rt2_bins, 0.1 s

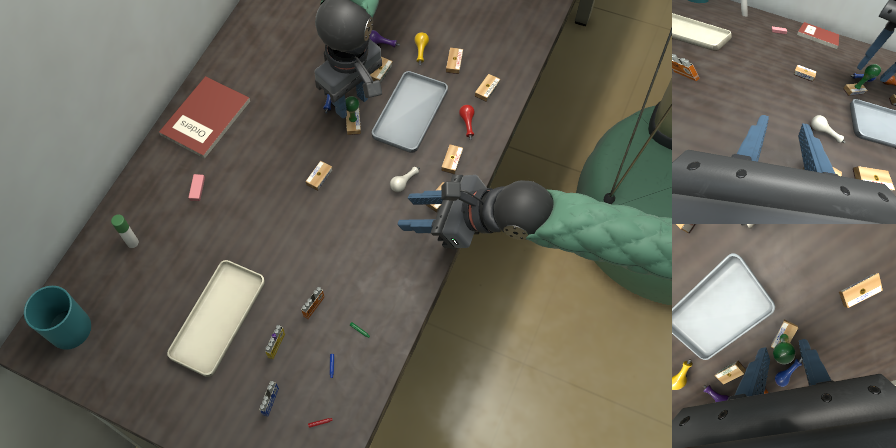R 473 -706 849, 0 0 -100, 90 -45 0, 40. L 640 -536 834, 0 -84 -54, -100 0 0, 41. Camera 1245 -333 2022, -40 -23 -88, -37 93 -8

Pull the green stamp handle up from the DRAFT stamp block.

0 128 128 128 128 128 128 197 128 128 128 128 128 128 159
